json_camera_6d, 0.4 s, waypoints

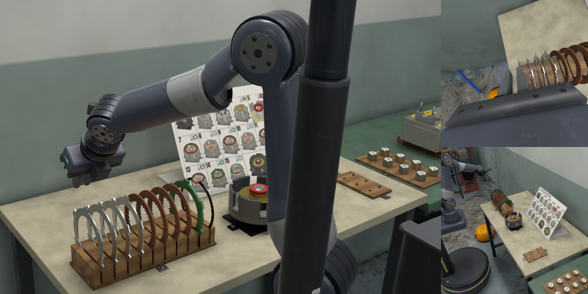R -284 68 1158, -42 52 74, 78 -21 58, 12. Base. Camera 749, 5 -93 -38
{"arm": {"position": [-0.284, 0.068, 1.158], "rotation": [-0.461, -0.826, 0.324, 0.784, -0.208, 0.585], "gripper": 0.012}, "base": [0.000, 0.000, 0.000]}

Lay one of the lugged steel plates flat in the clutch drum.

{"arm": {"position": [-0.282, 0.122, 1.188], "rotation": [-0.456, -0.825, 0.335, 0.789, -0.200, 0.580], "gripper": 0.012}, "base": [0.000, 0.000, 0.000]}
